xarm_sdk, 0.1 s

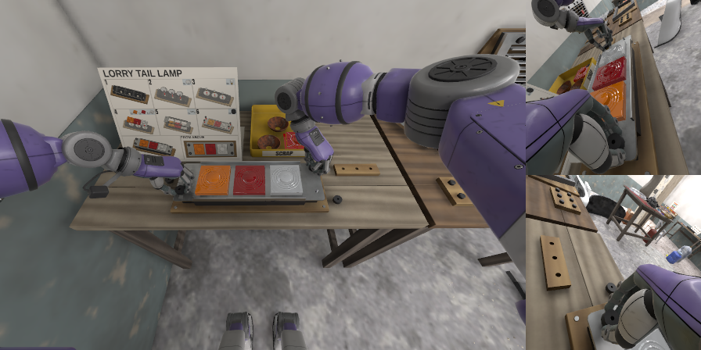R 470 -157 60, 0 0 -100, -73 -69 0, 18, tips 15 29 124, 24 62 126, 5 62 125, -10 43 56. L 387 237 59, 0 1 -100, -43 91 1, 18, tips 16 -30 124, 24 -64 125, 6 -64 124, -10 -43 56. Base. Head 0 54. Camera 110 0 514, 58 0 -81, 0 -100 0
right.set_servo_cartesian([469.7, -157.4, 60.2, -180.0, -0.3, -46.7])
right.set_gripper_position(162)
right.move_thumb(14.6, 29.1, 124.1)
right.move_index(23.8, 62.2, 125.6)
right.move_middle(5.4, 62.5, 124.5)
right.move_ring(-9.9, 42.7, 55.8)
left.set_servo_cartesian([386.6, 237.5, 58.5, 179.6, -0.1, -154.8])
left.set_gripper_position(163)
left.move_thumb(15.8, -30.5, 123.6)
left.move_index(24.0, -63.6, 125.0)
left.move_middle(5.8, -64.1, 124.4)
left.move_ring(-10.1, -42.6, 55.8)
base.move(0.0, 0.0, 0.0)
head.move(-0.1, 54.3)

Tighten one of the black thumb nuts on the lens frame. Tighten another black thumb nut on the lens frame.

right.set_servo_cartesian([468.5, -157.9, 60.0, -179.8, -0.1, -63.8])
right.set_gripper_position(30)
right.move_thumb(17.1, 50.5, 116.8)
right.move_index(21.7, 50.8, 121.4)
right.move_middle(6.0, 54.0, 120.6)
left.set_servo_cartesian([388.1, 237.0, 59.4, 180.1, -0.2, -172.0])
left.set_gripper_position(30)
left.move_thumb(15.6, -49.6, 116.8)
left.move_index(22.2, -53.1, 121.8)
left.move_middle(5.9, -56.6, 121.7)
left.move_ring(-10.1, -42.7, 55.7)
base.move(0.1, -0.1, 0.0)
head.move(0.0, 54.2)
